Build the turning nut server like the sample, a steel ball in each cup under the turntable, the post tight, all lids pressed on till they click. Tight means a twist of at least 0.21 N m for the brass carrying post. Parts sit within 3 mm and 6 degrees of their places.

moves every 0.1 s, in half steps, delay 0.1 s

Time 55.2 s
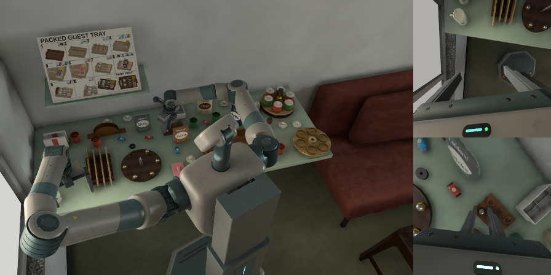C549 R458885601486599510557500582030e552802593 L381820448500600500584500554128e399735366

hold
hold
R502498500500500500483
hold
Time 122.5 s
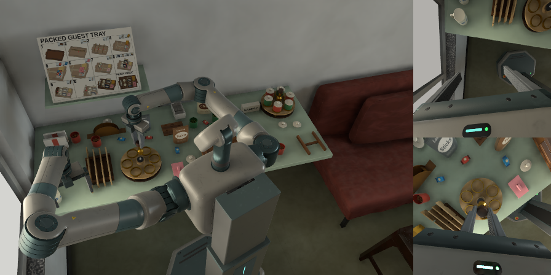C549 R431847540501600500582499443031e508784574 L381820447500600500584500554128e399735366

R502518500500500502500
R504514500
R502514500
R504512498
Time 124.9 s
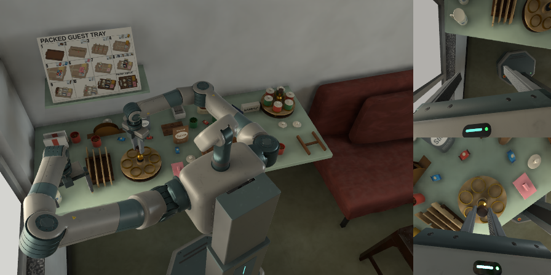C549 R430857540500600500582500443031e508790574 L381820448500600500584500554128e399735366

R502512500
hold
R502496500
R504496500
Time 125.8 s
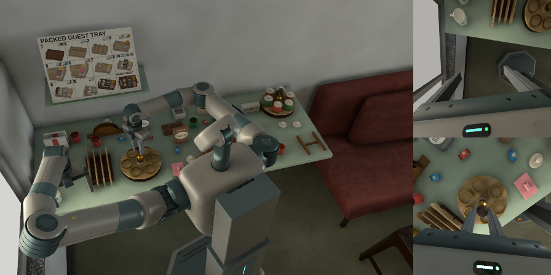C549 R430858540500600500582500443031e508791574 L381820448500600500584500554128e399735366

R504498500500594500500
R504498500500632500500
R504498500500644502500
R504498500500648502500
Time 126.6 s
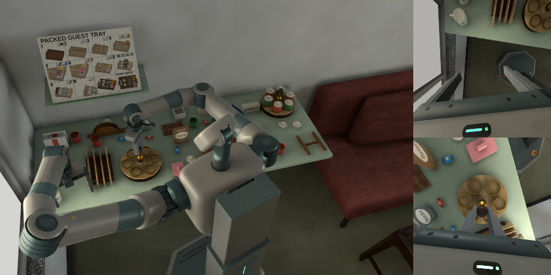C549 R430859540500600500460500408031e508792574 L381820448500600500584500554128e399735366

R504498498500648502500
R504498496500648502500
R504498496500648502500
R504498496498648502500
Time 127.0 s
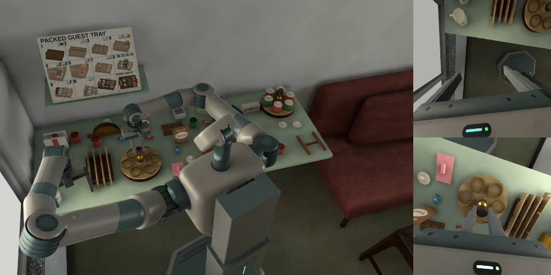C549 R430859541500600501405501470031e508793574 L381820448500600500584500554128e399735366

R504498496498640502500
R502498496498600502500
hold
R502498496500518502500
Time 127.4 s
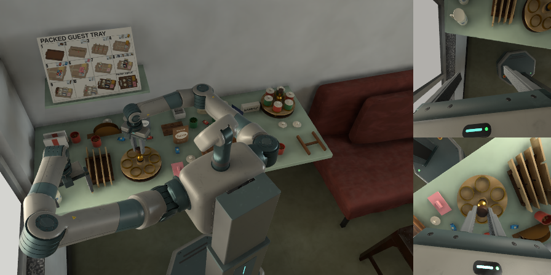C549 R430859541501600500409501541031e508794574 L381820448500600500584500554128e399735366

hold
hold
hold
R502498500500500500500
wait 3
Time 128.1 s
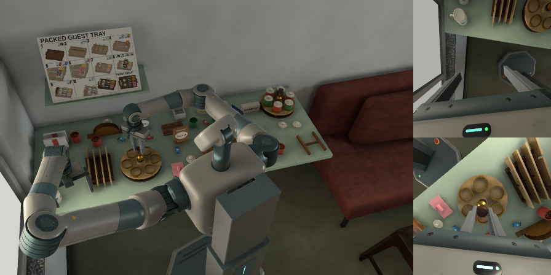C549 R430859541501600500410501544031e508794574 L381820447500600500584500554128e399735366

R502498498500500500515
R502498498500500500511
hold
R504498500
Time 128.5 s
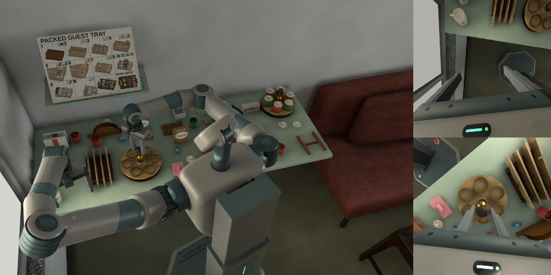C549 R430859540501600500410501544042e508794574 L381820448500600500584500554128e399735366

R504498500500482502500
R502498498500440502500
R502498498500396502500
R502498498500366500500
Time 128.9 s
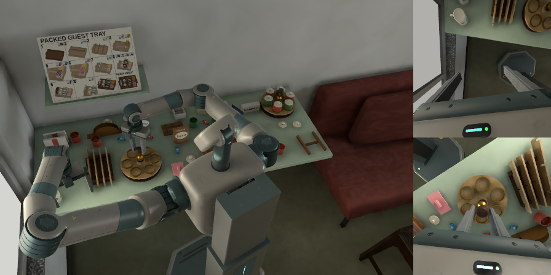C549 R430859540500600500404500528042e508794574 L381820448500600500584500554128e399735366

R502498498500356500500
R502496498500354500500
R502496500500356500500
R504498500500356500500
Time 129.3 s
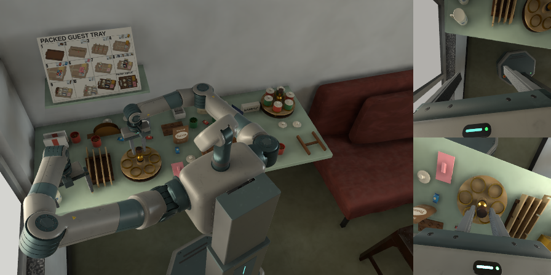C549 R430859540500600500415500448042e508793574 L381820448500600500584500554128e399735366

R504498500500354500500
R504498500500354500500
R502498500500354500500
R502498500500354500500
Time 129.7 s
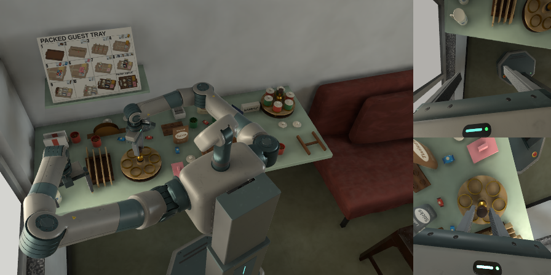C549 R430858540500600500482500402042e508792574 L381820448500600500584500554128e399735366

R502498500500354500500
R504498498500354500500
R504498498502356500500
R504498498502356500500
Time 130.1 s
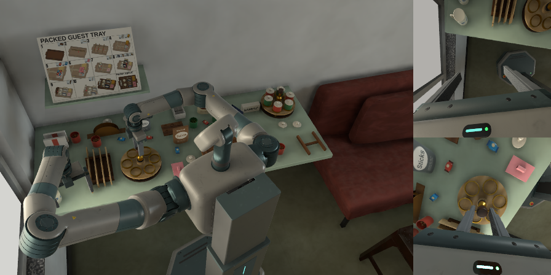C549 R430859540500600500562500422042e508791574 L381820448500600500584500554128e399735366

R502498500500354500500
R502498500500354498500
R502498500500354498500
R502498500502354500500
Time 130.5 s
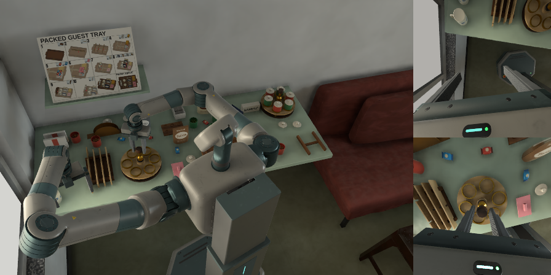C549 R430859540500600500600500506042e508790574 L381820448500600500584500554128e399735366

R504498500500354500500
R504498500500356500500
R504498500500356498500
R502498500502356500500
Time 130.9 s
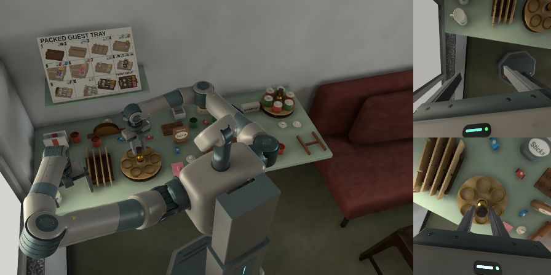C549 R430859540500600500570500571042e509790574 L381820448500600500584500554128e399735366

R502498500502372500500
R502498500502414500500
R504498500500458500484
hold
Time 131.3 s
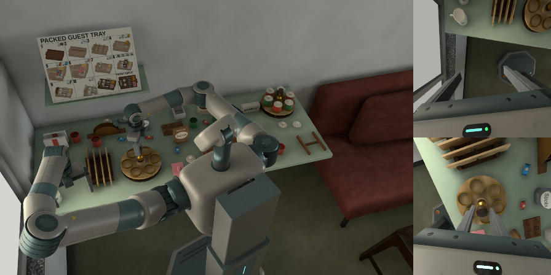C549 R430859540500600500511500599041e509790574 L381820448500600500584500554128e399735366

hold
hold
R504498500500518500493
R504498500500562500504
R504498500500606500500
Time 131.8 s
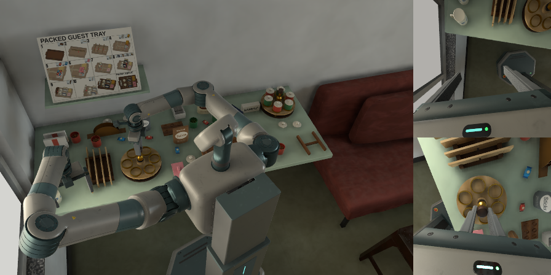C549 R430859540500600500510500600031e509790574 L381820448500600500584500554128e399735366

R502498500500634502500
R504498500500644502500
R504498500500646502500
R504498500498646502500
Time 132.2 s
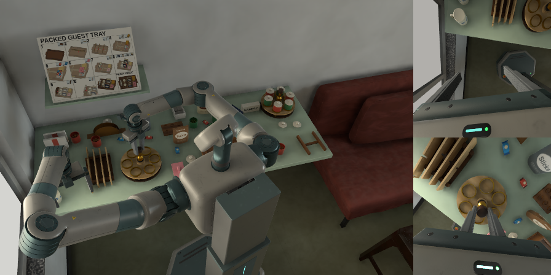C549 R430859540500600501570500572031e508790574 L381820447500600500584500554128e399735366

R504498500498646502500
R504498500498646502500
R504498500500646502500
R504498500500646502500
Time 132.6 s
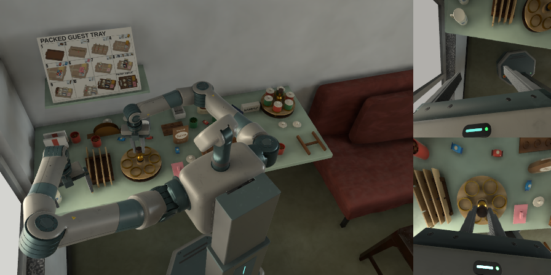C549 R430859540501600500600499495031e508790574 L381820448500600500584500554128e399735366

R504498500500646502500
R504498500500646502500
R504498500500646502500
R504498500502646502500
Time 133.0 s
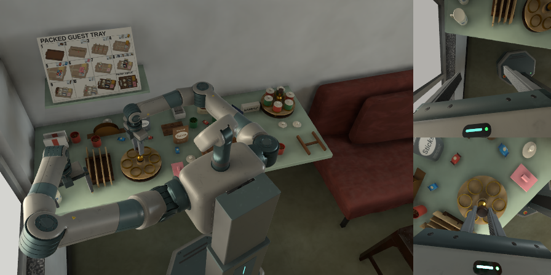C549 R430859540500600500562499422031e508791574 L381820448500600500584500554128e399735366

R504498500502646502500
R504498500502646500500
R504498500500646500500
R504498500500646500500
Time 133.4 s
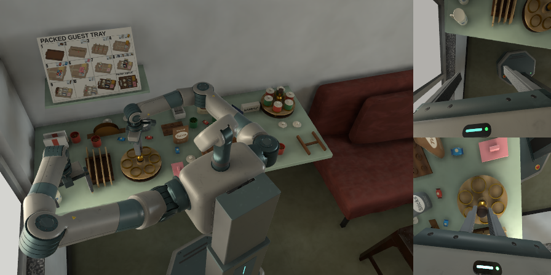C549 R430859540500600500472500404031e509792574 L381820448500600500584500554128e399735366

R504498500500646500500
R504498500500646500500
R504498500500646500500
R504498500500646502500
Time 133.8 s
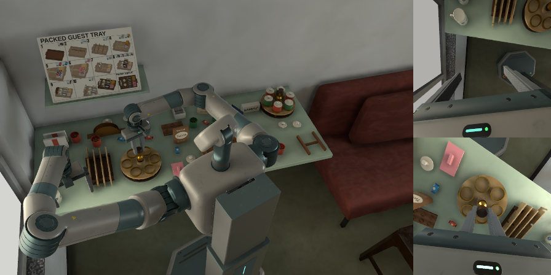C549 R430859540500600500414500449031e508792574 L381820448500600500584500554128e399735366

R504498498500646502500
R504498498500628502500
R504498498500584502500
R504498498500540502500
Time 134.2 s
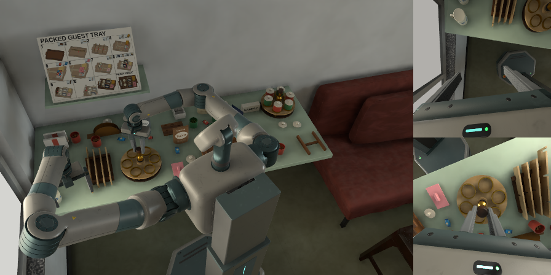C549 R430859540500600500407500536031e508793574 L381820448500600500584500554128e399735366

hold
hold
hold
R504498500500500500515
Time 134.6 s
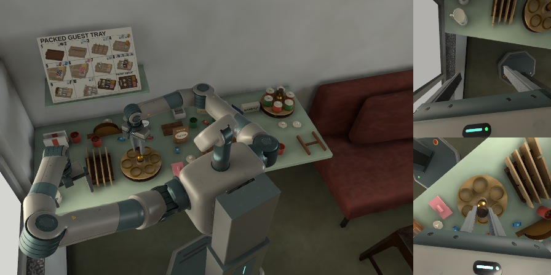C549 R430859540500600500411500545031e508793574 L381820448500600500584500554128e399735366

R504498500500500500511
R502498500500496502500
R502498498500460502500
R502498498500416500500
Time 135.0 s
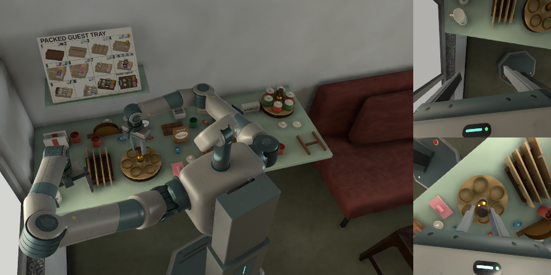C549 R431859540500600500411500545042e509793574 L381820448500600500584500554128e399735366

R502498500500378500500
R502496500502360500500
R502498500502354500500
R502498500502354500500
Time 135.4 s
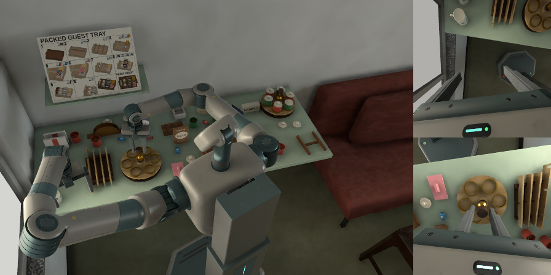C549 R430859540500600500401500489042e509793574 L381820448500600500584500554128e399735366

R502498500500354500500
R502498500500354500500
R504498498500354500500
R504498498500354500500
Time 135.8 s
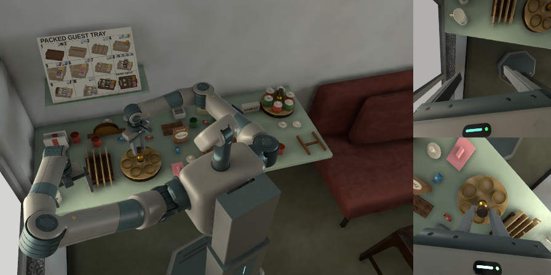C549 R430859540500600500443500418042e509792574 L381820448500600500584500554128e399735366

R504498498500354498500
R502498500500354498500
R502498500500354500500
R502498500500354500500
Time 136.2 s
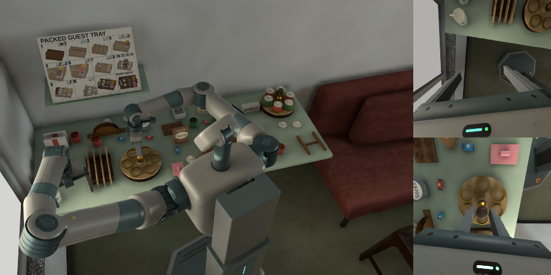C549 R430859540500600500524500403042e508791574 L381820448500600500584500554128e399735366

R504498500500354500500
R504498500502354500500
R502498498502354500500
R502498500502354500500
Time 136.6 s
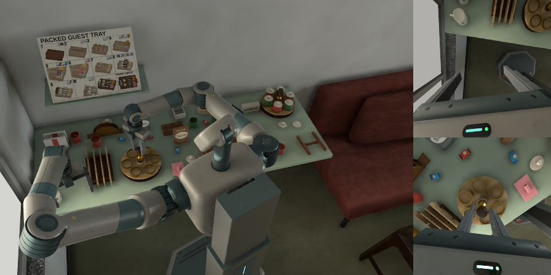C549 R430859540500600500589500454042e509791574 L381820448500600500584500554128e399735366

R502498500500354498500
R504498500500354498500
R502498500500354498500
R502498498500354500500
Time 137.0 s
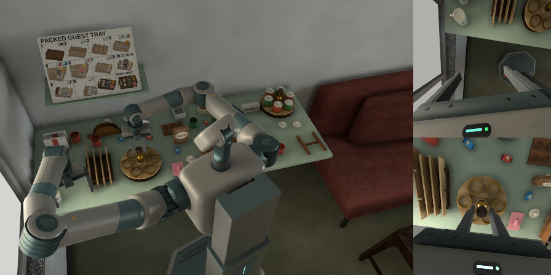C549 R430859540500600500593500537042e508790574 L381820448500600500584500554128e399735366

R502496498500354500500
R504498498502356500500
R504498500502392500500
R502498500502438500484
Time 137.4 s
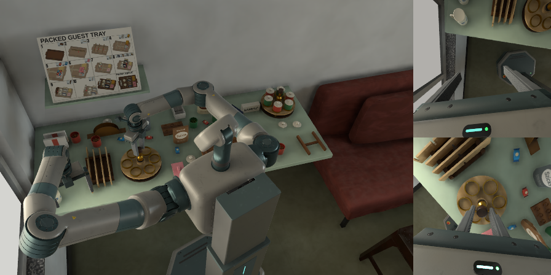C549 R430859540500600500534500594042e509790574 L381820448500600500584500554128e399735366

R502498500500478500500
hold
hold
R502498500500504500493
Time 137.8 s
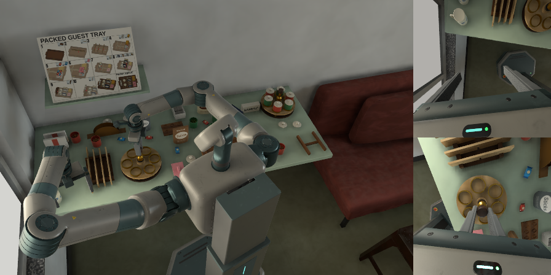C549 R430859540500600500507500600031e508790574 L381820448500600500584500554128e399735366

R502498500500538500504
R502498500500584502500
R502498500500622502500
R502498500500640502500
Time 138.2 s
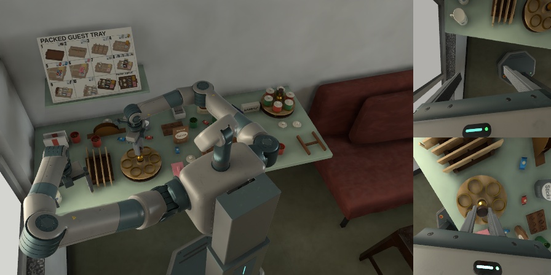C549 R430859540500600500534500594031e508790574 L381820448500600500584500554128e399735366

R502498500498644502500
R502498502498646502500
R502498502500646502500
R502498502500646502500
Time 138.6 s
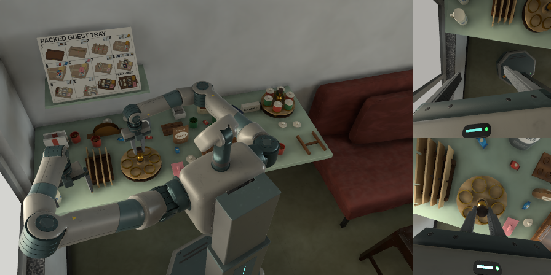C549 R430859540501600500593499538031e508790574 L381820447500600500584500554128e399735366

R504498502500646502500
R504498502500646502500
R504498502500646502500
R504498502502646502500
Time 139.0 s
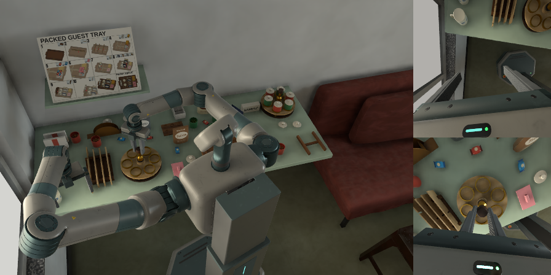C549 R430859540501600500589499455031e508790574 L381820447500600500584500554128e399735366

R504498502502646502500
R506498502502646502500
R506498502502646502500
R506498500502646502500
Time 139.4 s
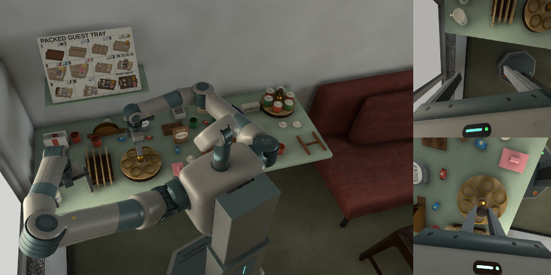C549 R430859540500600499525499403031e508791574 L381820448500600500584500554128e399735366

R506498500502646500500
R506498500500646500500
R506498500500646500500e498512498
R506498498500646500500
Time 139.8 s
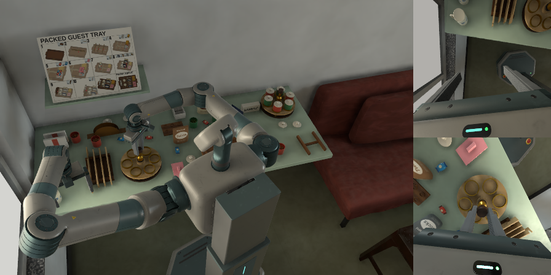C549 R430859540499600500444500417031e509792574 L381820448500600500584500554128e399735366

R506498498500646500500
R506498498498646500500
R504498498498646500500
R504498498498644502500
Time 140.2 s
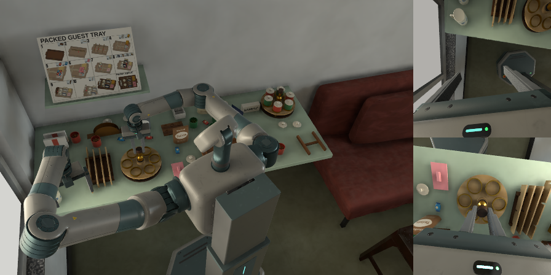C549 R430859541500600500401500487031e509793574 L381820448500600500584500554128e399736366

R504498498500608502500
R504498498500562502500
hold
hold
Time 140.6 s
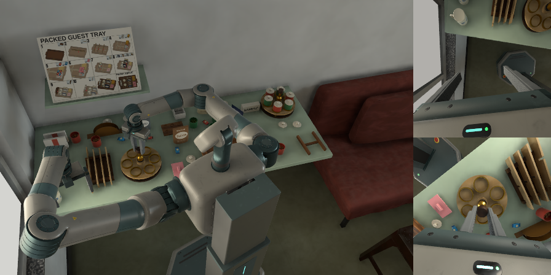C549 R430859541500600500410500544031e508794574 L381820448500600500584500554128e399736366

hold
hold
R502498498500498500514
R502498498500498500511
hold
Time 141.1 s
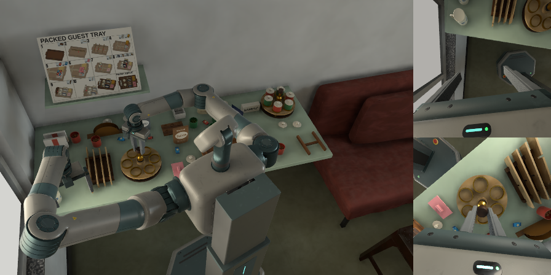C549 R430859540500600500411500545037e508794574 L381820448500600500584500554128e399736366

R502498500500500502500
R502498500500482502500
R504498500500440500500
R504496500500396500500
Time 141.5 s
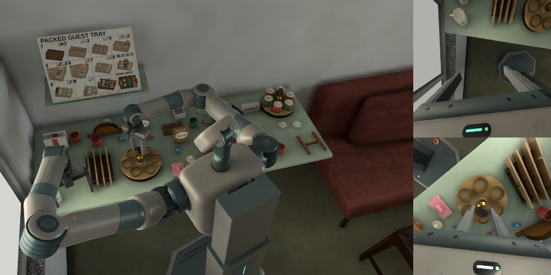C549 R430859540500600500408500540042e509794574 L381820448500600500584500554128e399736366

R504496500500366500500
R502498500500356500500
R502498498502354500500
R502498498502354500500
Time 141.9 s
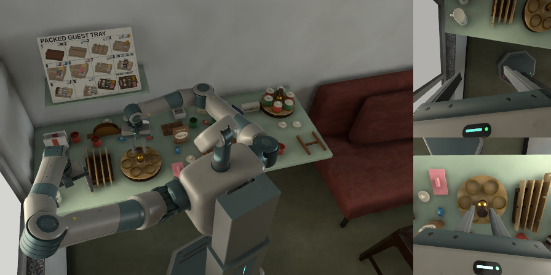C549 R430859540500600500403500477042e509793574 L381820448500600500584500554128e399736366

R504498498500354500500
R504498500500354500500
R504498500500354500500
R502498500500354500500
